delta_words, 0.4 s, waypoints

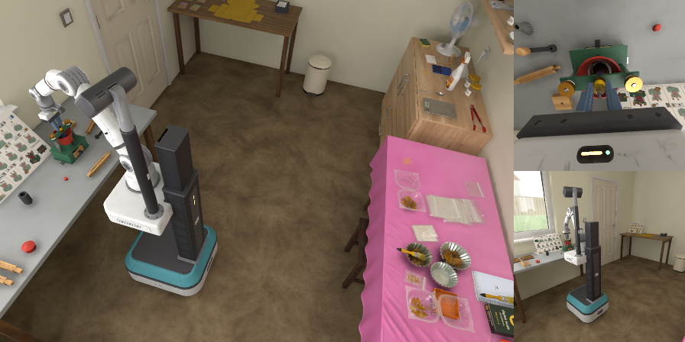R -960 1242 1279, 1 100 0, -27 0 -96, 20. Base. Camera 1441, 6 77 64, 100 -7 0

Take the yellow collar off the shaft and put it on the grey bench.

R left 2 up 59 near 13 tipaway 0 close 20 B500500500
